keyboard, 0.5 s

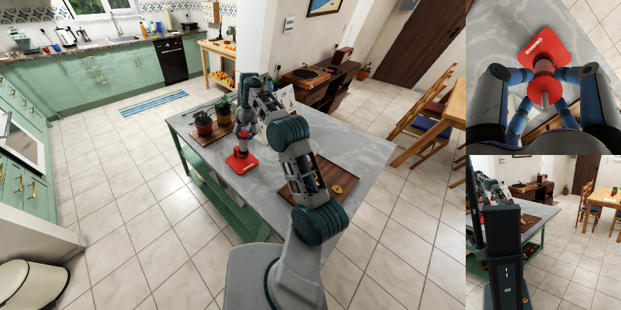R 62 518 627, -1 100 0, -65 0 76, 55, tips 0 -34 158, 37 0 157, 0 40 157, -38 0 157. Base. Camera 754, 0 74 68, 100 0 0

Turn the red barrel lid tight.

> w1 e58 x17 thumb 0 6 -2 index -8 0 -3 middle 0 -10 -3 ring 9 0 -3
